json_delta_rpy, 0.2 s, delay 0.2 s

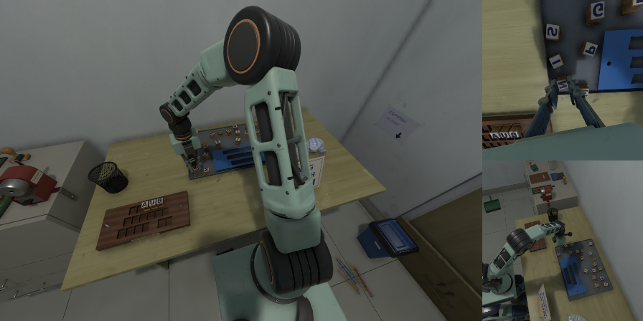R 482 188 42, 0 0 -100, 19 -98 0, 21. Base. Camera -5 113 602, 63 -18 -76, -28 -96 0

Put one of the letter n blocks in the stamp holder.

{"arm": {"position": {"x": -0.1, "y": 0.0, "z": 13.3}, "grip": 0.00}}
